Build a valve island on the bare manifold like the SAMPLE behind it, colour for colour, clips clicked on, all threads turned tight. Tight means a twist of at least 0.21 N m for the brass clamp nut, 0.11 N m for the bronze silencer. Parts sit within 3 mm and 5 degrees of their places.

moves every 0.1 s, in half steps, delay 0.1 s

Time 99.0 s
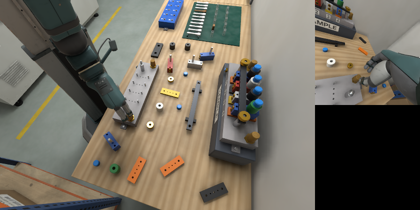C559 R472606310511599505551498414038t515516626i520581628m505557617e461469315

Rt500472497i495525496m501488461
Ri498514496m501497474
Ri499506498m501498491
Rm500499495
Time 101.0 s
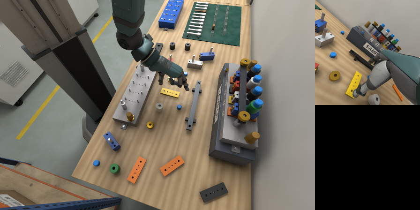C559 R517620345513599496593486466064t515493624i515601625m506543574e489484352

R521506519498492499500
hold
hold
hold
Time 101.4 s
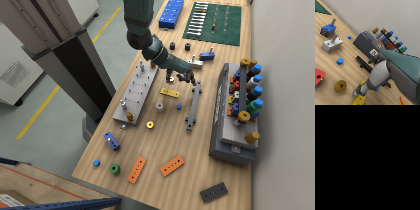C559 R521621349514599496595485471064t515493624i515601625m506543574e490485354

hold
R499516502
R497530503
R494534500
R492528494500502500500
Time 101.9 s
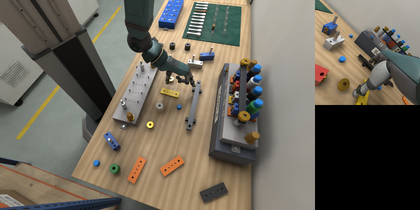C559 R520626349514599496595485471064t515493624i515601625m506543574e490490354

R484518485500506500500
R480506478500508500500
R480502476500508500500
R484500477500506500500
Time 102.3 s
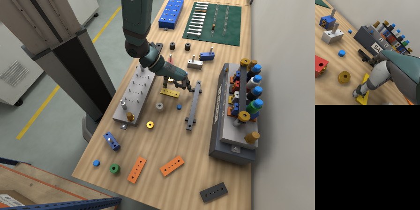C559 R516628345514599496593485467064t515493624i515601625m506543574e489492351

R490500486
R497496495
R498486500499498502500
R499474502495492505500
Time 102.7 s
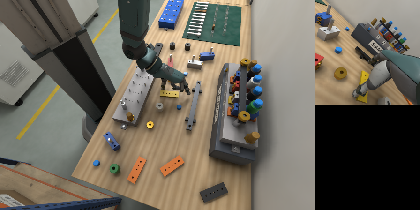C559 R515627343513599495593486466064t515493624i515601625m506543574e489491349

R492480500490486511500
R484494496485480516500
R478502493484478518500
R480502493484478518500
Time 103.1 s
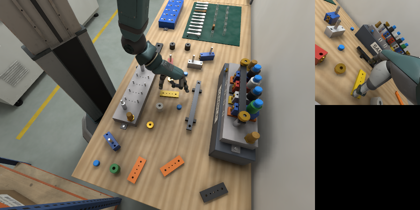C559 R512625343505599487598493479064t515493624i515601625m506543574e489486349

R484502494487482516500
R489500497493488512500
R493500498496494507500
hold
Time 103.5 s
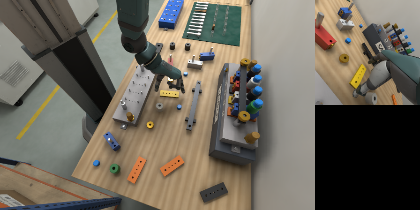C559 R509625341498598480599500489064t515493624i515601625m506543574e488484348

R498500500500500500500
hold
R500500500
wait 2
R500512500502502500500
R500522502504504499500
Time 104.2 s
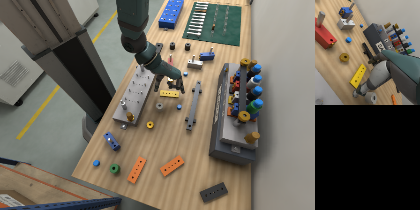C559 R509625341498598480599500489064t515493624i515601625m506543574e488485348

R500526502504504499500
R499522502504504499500
R498514500
hold
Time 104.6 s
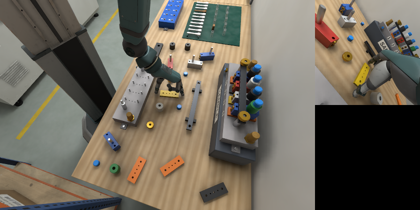C559 R509630342498599483599500486064t515493624i515601625m506543574e489490348

hold
hold
Rt500506500i500496500
hold
Rt500506500i500496500
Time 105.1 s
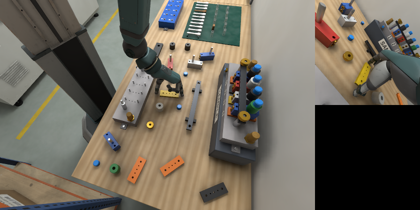C559 R509630342498599483599500486059t515496624i515598626m506543574e489490348

Rt500506500i500495500
Rt500506500i500495500
Rt500507497i500495500
R500502500t500507495i500495498
Rt501506496i500496499
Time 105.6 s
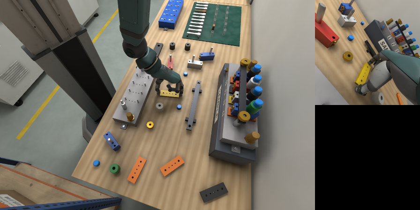C559 R509630342498599483599500486049t515505621i515594624m506543574e489490348

Rt500502503i500496501m500500499
Rm500500498
Rm500500497
hold
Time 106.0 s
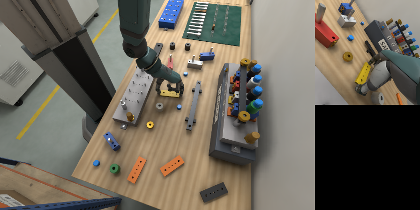C559 R509630342498599483599500486050t515504624i515593625m506543572e489489348

hold
R498498500
R500492500
R500488500
R500486500
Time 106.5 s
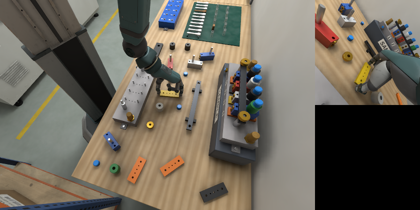C559 R509629342498599483599500486050t515503624i515593625m506543571e489488348

R500486500
R500488500
R500494500
hold
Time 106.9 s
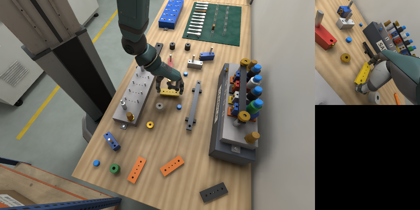C559 R509626342498599483599500486050t515503624i515593625m506543571e488486348

hold
R487490499500502500500
R473478499
R458468498500504500500
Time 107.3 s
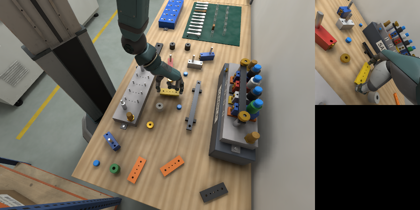C559 R507624342498599483599500485050t515503624i515593625m506543571e488484348

R446464497500506500500
R433464496498506500500
R426466494498508500500
R422474495498510500500
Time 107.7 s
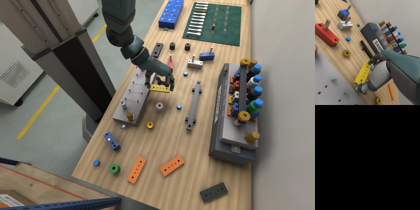C559 R495618342497598482598500481050t515503624i515593625m506543571e486479344

R419484496498512500500
R422490495498510500500
R435496496498510500500
R458508496
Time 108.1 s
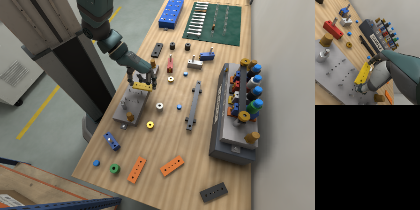C559 R480614341496598482597499474050t515503624i515593625m506543571e483481337

R477518498500504500500
R491514498
hold
R500500498
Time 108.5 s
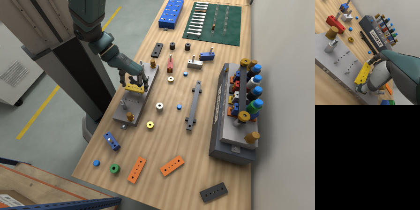C559 R475617341495598482596499471050t515503624i515593625m506543571e482485335

hold
hold
R500504498500500502500
R499508496501498504500
R499510496
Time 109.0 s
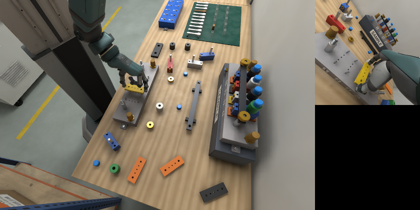C559 R475617340494598482596501472050t515503624i515593625m506543571e482485335

R500510498
R500508500500500500500
hold
hold
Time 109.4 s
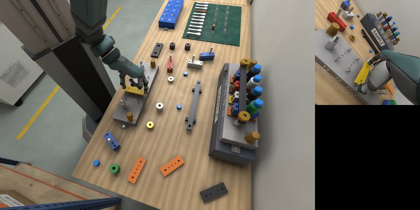C559 R475619340493598482596501472050t515503624i515593625m506543571e482486335

hold
hold
R500508500
R500514500
R500518500
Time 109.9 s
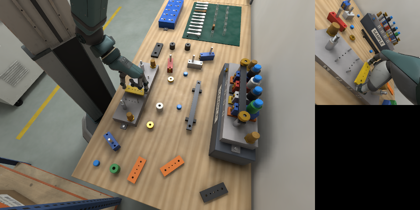C559 R475620340493598482596501472050t515503624i515593625m506543571e482488335

R500516500
hold
hold
hold
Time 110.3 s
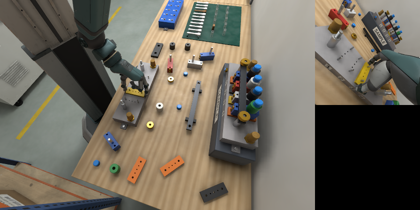C559 R475622340493598482596501472051t515502624i515593625m506543571e482490335

Rt499502500i500498500
Rt500499500i500499500
Rt500498500i500502500
Rt500496500i500505500
Rt500490500i500509500m500500501
Ri500506500m500500502
Rt500495500m500500502
Rm500500502
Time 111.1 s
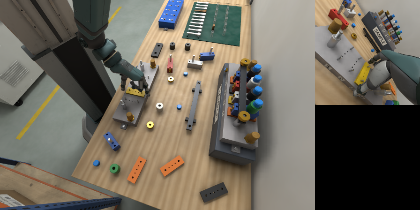C559 R475622340493598482596501472066t515492624i515602625m506543572e482490335

hold
hold
R501490498
R504468493500502500500
R514458472501510498500
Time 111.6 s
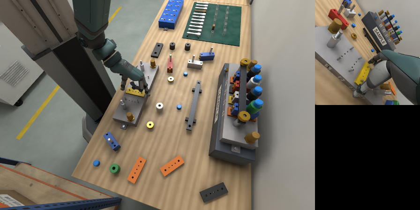C559 R475621340493598482596501472065t515492624i515601625m506543574e482487334

R528462437501518496500
R540472412502524493500
R545480400502526493500
R546486396502526493500
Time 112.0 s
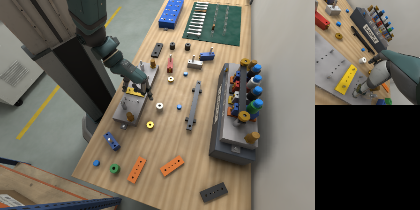C559 R483613324495599484590498457065t515492624i515601625m506543574e475476328

R546488396502524491500
R546494396502522491500
R544504396502520491500
R544512396500518492500
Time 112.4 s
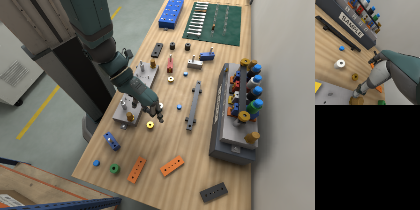C559 R492612305498599487583495444065t515492624i515601625m506543574e469473321

R544516398500518492500
R544516398502518491500
R544516398502516491500
R544516398500514492500
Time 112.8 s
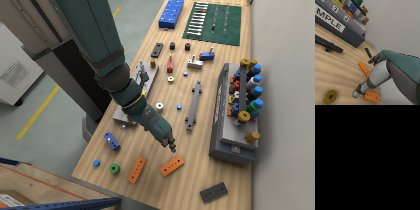C559 R501616283502599488574491434065t515492624i515601625m506543574e466480317

R544516398500514492500
R543516400500514492500
R542516403500514492500
R535514417500512492500
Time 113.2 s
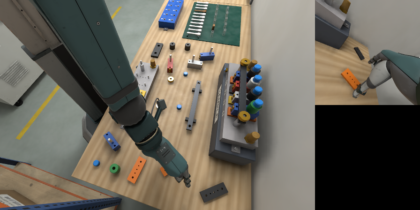C559 R511619262506599489566488426065t515492624i515601625m506543574e463491313

R528510439500508494500
R515506463499504496500
R506502484
hold
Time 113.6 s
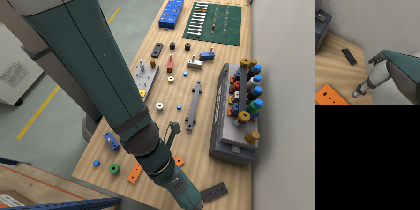C559 R516621251509599489562486423065t515492624i515601625m506543574e462498312

hold
hold
hold
R500518500
R498534500
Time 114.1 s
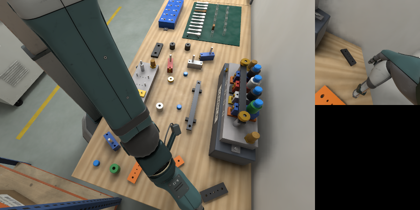C559 R516623251509599489562485423065t515492624i515601625m506543574e462499312

R491536506
R482526511500502500500
R472512519
R468504527500502498500
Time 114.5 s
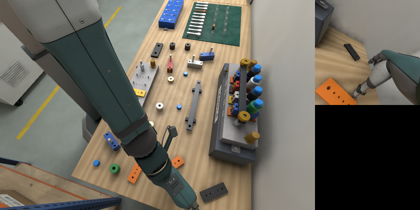C559 R513628253509599489561485422065t515492624i515601625m506543574e461503312

R468500535
R472500538
R479500540500498502500
R485500539
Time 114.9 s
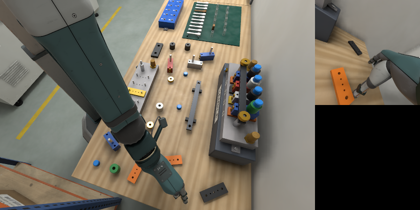C559 R507628262509599488562485423065t515492624i515601625m506543574e462498312

R492500535500498500500
R495500530500498500500
R497500519
R500498506
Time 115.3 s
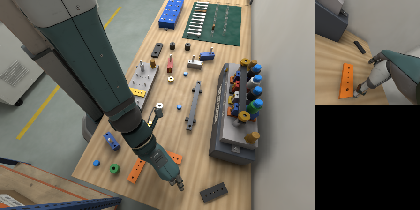C559 R506628267510599489563485423065t515492624i515601625m506543574e463496313

R502486501499498502500
R502474501497494505500
R503480512495486512500
R504494524494478516500
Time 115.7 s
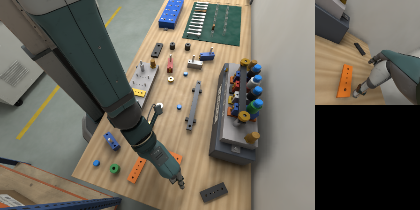C559 R506624268505599486569487429065t515492624i515601625m506543574e464492313

R504500532492474518500
R504502532490474519500
R504502532490472519500
R504502534490472519500
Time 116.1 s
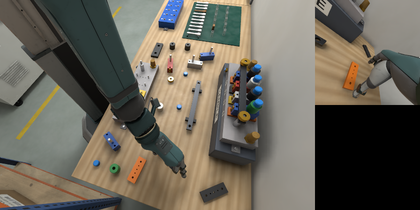C559 R506625275495598480583493445065t515492624i515601625m506543574e466490316

R504500532492474518500
R502502531492476517500
R501502522493480512500
R502500516496486507500
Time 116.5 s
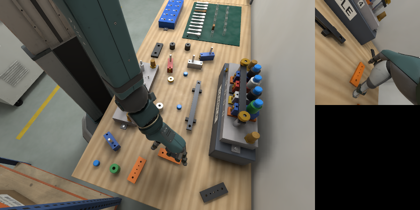C559 R506625280489596473591499459065t515492624i515601625m506543574e469488318

R502500508499494504500
hold
hold
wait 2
R503510497498498500500
